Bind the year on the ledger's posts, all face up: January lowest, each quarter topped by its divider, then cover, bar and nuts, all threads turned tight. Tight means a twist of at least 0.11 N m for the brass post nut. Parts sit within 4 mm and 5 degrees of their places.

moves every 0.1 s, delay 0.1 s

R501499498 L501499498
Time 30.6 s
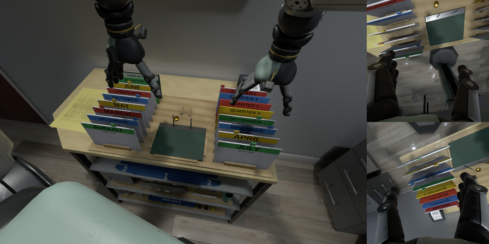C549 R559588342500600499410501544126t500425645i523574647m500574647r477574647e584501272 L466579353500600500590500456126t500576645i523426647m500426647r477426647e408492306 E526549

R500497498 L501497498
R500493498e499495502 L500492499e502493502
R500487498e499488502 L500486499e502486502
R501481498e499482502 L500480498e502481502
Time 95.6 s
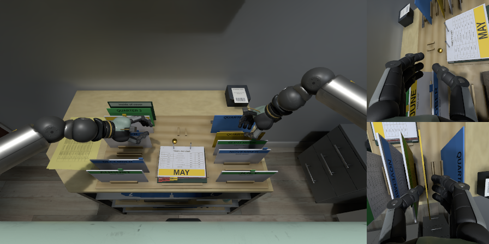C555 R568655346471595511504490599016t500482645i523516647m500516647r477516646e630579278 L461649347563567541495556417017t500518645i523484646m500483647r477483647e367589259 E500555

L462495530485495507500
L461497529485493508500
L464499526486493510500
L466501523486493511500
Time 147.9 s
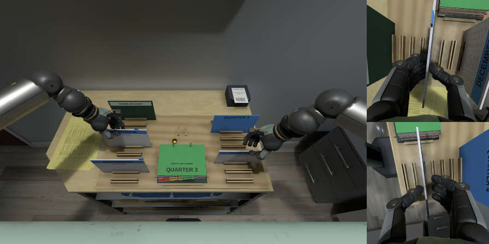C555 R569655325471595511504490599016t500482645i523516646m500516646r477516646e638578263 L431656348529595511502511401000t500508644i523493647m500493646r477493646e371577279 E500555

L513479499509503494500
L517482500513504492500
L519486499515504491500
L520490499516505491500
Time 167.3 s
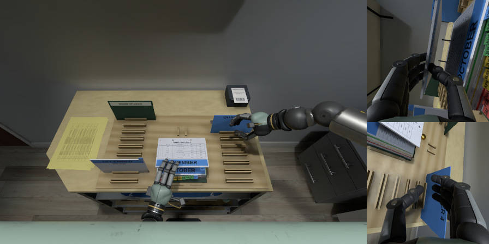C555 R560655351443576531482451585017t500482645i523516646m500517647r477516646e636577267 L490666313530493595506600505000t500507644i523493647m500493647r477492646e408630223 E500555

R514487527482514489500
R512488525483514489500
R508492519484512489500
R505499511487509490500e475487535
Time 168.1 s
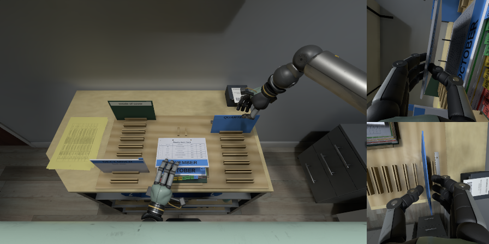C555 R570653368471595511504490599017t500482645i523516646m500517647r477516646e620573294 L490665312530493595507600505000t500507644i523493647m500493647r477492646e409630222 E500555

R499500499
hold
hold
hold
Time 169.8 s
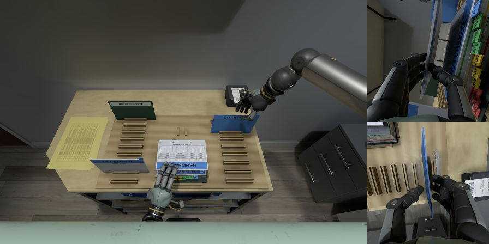C555 R569655368471595511504490599017t500482645i523516646m500517647r477516646e620573294 L490670311531487594508599511000t500508644i523493647m500493646r477492646e413632222 E500555

hold
hold
hold
L499500500493500503500t500485493i500510496m500512495r500510496
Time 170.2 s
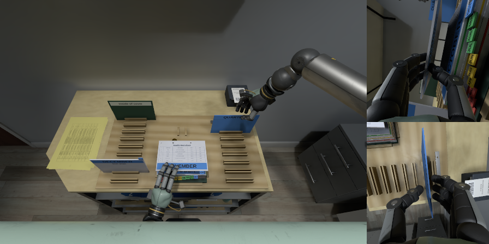C555 R569655368471595511504490599017t500482645i523516646m500517647r477516646e620573294 L490672311531488594508599510000t500508644i523493647m500493646r477492646e414632222 E500555

L499500501486500505500t500500499i500501500m500501500r500501500
L499500500484500506500t500501500i500499500m500499500r500499500
L500501501484500506500e482493506
L500501503484500506500t500499500i500498500m500499500r500499500
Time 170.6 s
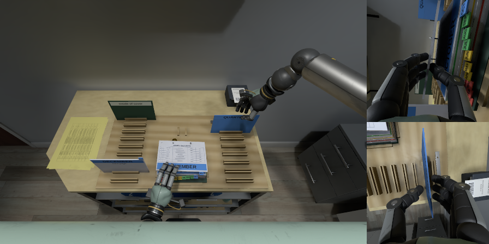C555 R569654368471595511504490599017t500482645i523516646m500517647r477516646e620573295 L490673312531509595500600491001t500510645i523493647m500492647r477490647e407629222 E500555

L500501504484500506500t500500499i500498500m500499500r500500499
L501502503484500506500t500504499i500495500m500495500r500496499
L501502503484500506500t500508499i500492500m500492500r500493499
L500502503484500506500t500508500r500492500
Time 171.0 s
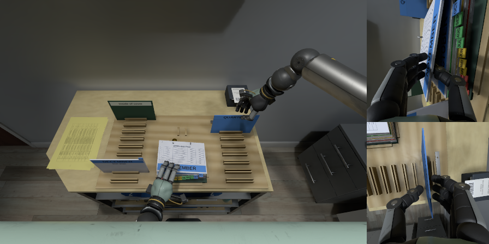C555 R569655368471595511504490599017t500482645i523516646m500517647r477516646e620573294 L490674313529534590491594467006t500513645i523489647m500489647r477487646e403627224 E500555

L501501501485500506500t500507500m500496500r500497501
L500500494490500504500t500505500
L500500485r500502500
L499498478
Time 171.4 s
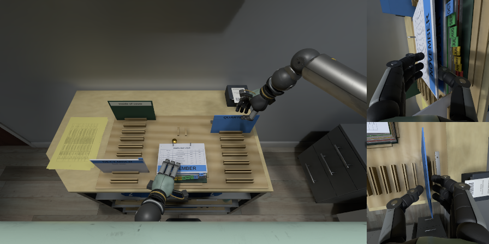C555 R569655368471595511504490599017t500482645i523516646m500517647r477516646e620573294 L490675311526552582484586451019t500521645i523484647m500484647r477483647e403628225 E500555

L498496477500501499500t500501501
L494489487498503496500
L489482501495505492500t500497500
L483478515491506489500t500496500
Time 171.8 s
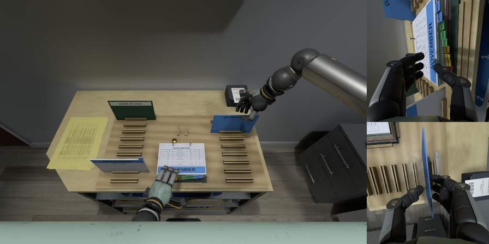C555 R569654368471595511504490599017t500482645i523516646m500517647r477516646e619573295 L489672305530552580486585449020t500522645i523484647m500484647r477484647e399625222 E500555

L477474523489507488500e443460542
L474471526488507489500
L472468525487505491500
L470466523485504493500
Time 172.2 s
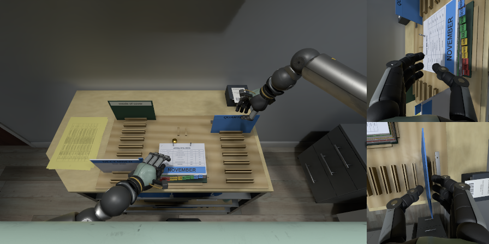C555 R569654368471595511504490599017t500482645i523516646m500517647r477516646e620573294 L480661315546559567494577436017t500518645i523484647m500484647r477484647e377609236 E500555

L468469519483502495500
L462476513482500498500
L459484506482499501500
L457491500482498504500
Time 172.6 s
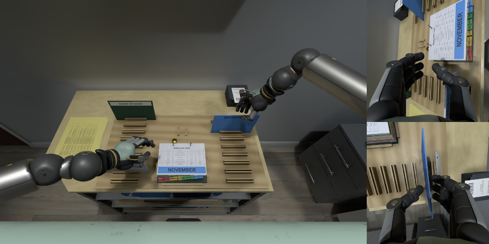C555 R569654367471595511504490599017t500482645i523516646m500517647r477516646e620573294 L465649322550570551497560420017t500518645i523484647m500484647r477484647e362583249 E500555

L458496497482497505500
L459499494482496506500
L461500492483496507500
L462500491483496507500
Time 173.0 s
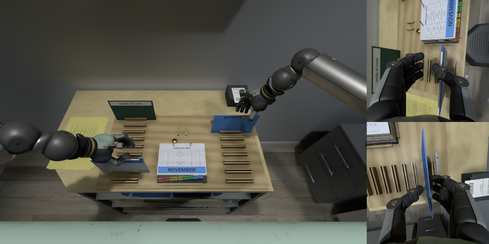C555 R569654367471595511504490599017t500482645i523516646m500517647r477516646e620573294 L446648320541585533498537407017t500518645i523484647m500484647r477484647e359570252 E500555

L465501491483496506500
L472503492485496506500
L482505494488497505500
L492512497493498503500
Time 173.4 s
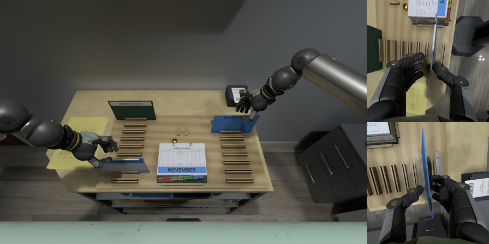C555 R569654368471595511504490599017t500482645i523516646m500517647r477516646e620573294 L432649317531594514501515401017t500518645i523484647m500484647r477484647e359568254 E500555

L499519498
L501514498
L500505499
hold
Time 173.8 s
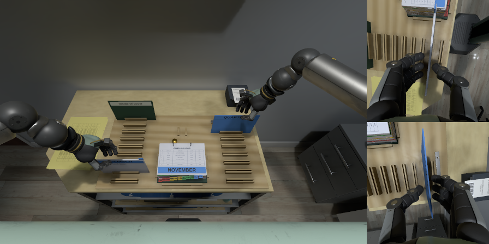C555 R569654367471595511504490599017t500482645i523516646m500517647r477516646e620573294 L430655316530595511502510401017t500518645i523484647m500484647r477484647e360572256 E500555

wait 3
L501499499
hold
L501499499
hold
hold
L500512499t500498500i500503500m500502500r500501500
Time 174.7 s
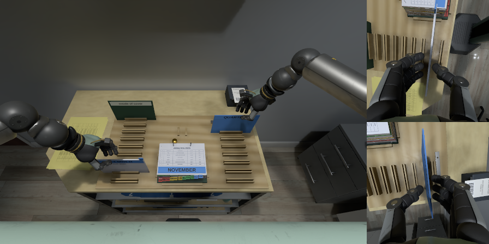C555 R569654367471595511504490599017t500482645i523516646m500517647r477516646e620573294 L431655317530595511502511401017t500518645i523484647m500484647r477484647e360572256 E500555

L500524499499500500500t500495500i500506500m500506500r500505500
L500518499t500495500i500506500
L500506500t500495500i500507500m500506500r500505500
L500500499t500495500i500507500m500506500r500505500
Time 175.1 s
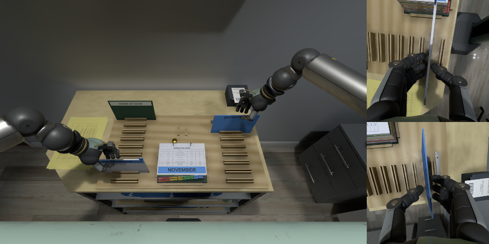C555 R569654367471595511504490599017t500482645i523516646m500517647r477516646e620573294 L431662317530595510502509400009t500515645i523488647m500488647r477487647e361575257 E500555

L501499498t500495500i500506499m500506500r500505500
Lt500495500m500505500r500505500
Lt500498499m500502499r500501500
Lt500487493i500509496m500507496r500506497
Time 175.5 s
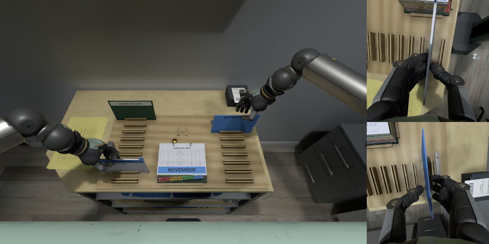C555 R569654367471595511504490599017t500482645i523516646m500517647r477516646e620573294 L431662317529595510502510400001t500511646i523493647m500493648r477492647e361575257 E500555

L500498499t500475485i500515493m500514493r500512494
L500494499t500468478i500519490m500518490r500516491
L500489499t500470480i500519490
L500483499t500470480
L501478500501500500500
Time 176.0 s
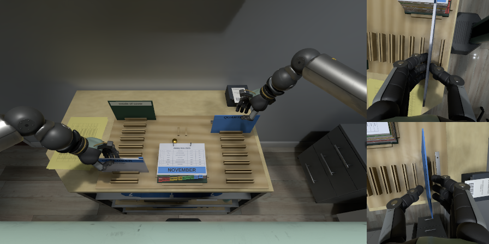C555 R569654367471595511504490599017t500482645i523516646m500517647r477516646e620573294 L431660316530595510502510400000t500509644i523494647m500494646r477494646e361574256 E500555

L507475502505502498500i500519490r500515493
L513476504510503495500
L518479508514504494500
L522484510515505493500
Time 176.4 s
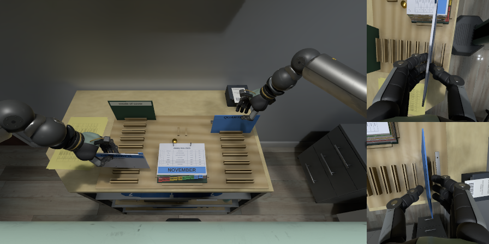C555 R569654367471595511504490599017t500482645i523516646m500517647r477516646e620573294 L434650318533593516500517402000t500509644i523494647m500494646r477494646e359569254 E500555

L526489510515505493500
L528494509516504493500
L530497508517505493500
L530498506516504493500
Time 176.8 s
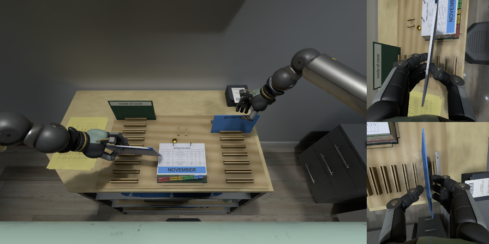C555 R569654367471595511504490599017t500482645i523516646m500517647r477516646e620573294 L445645323544583534496540408000t500509644i523494647m500494646r477493646e358567251 E500555

L529499503516503494500
L529500502517503494500
L527502501518503495500e505519496
L526504500518502495500
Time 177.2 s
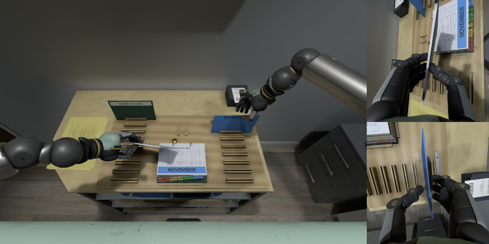C555 R569654367471595511504490599017t500482645i523516646m500517647r477516646e620573294 L458645326553569550496561421000t500509644i523494647m500494646r477493646e359573248 E500555

L525505498518501495500
L524507496518500496500
L523509494518498497500
L522510492518497497500
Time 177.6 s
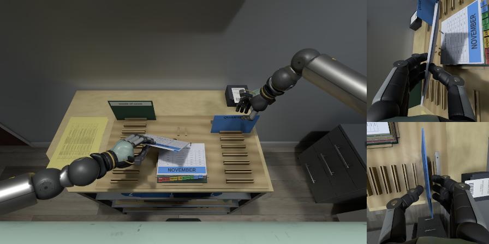C555 R569654367471595511504490599017t500482645i523516646m500517647r477516646e620573294 L469647326558550564499579439000t500509644i523494647m500494646r477493646e363585245 E500555

L521512490518495498500
L520514489518494499500
L521515486517494499500
L520515485517493499500t500471482i500520490m500518491r500517492
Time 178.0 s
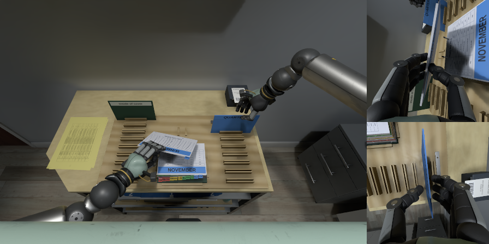C555 R569654368471595511504490599017t500482645i523516646m500517647r477516646e620573294 L479652322555529578505592462000t500508644i523494647m500494646r477493646e374605236 E500555

L519515485516492500500
L520516485516491501500
L520516485515490501500
L519517485514490500500
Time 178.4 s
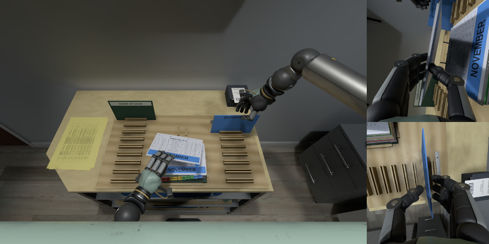C555 R569654368471595511504490599017t500482645i523516646m500517647r477516646e620573294 L487659316546509589508599486000t500508644i523494647m500494646r477493646e391621226 E500555

L515515487512491500500
L512512490509493501500e537515494
L507509494506495501500
L503507497504497500500
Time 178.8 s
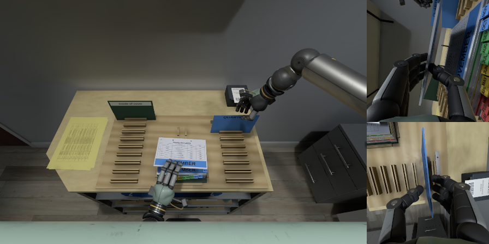C555 R569655368471595511504490599017t500482645i523516646m500517647r477516646e619573294 L494665311534493594507600505000t500508644i523495647m500494646r477493646e410630220 E500555

L500503498
L499500498501499500500
hold
hold
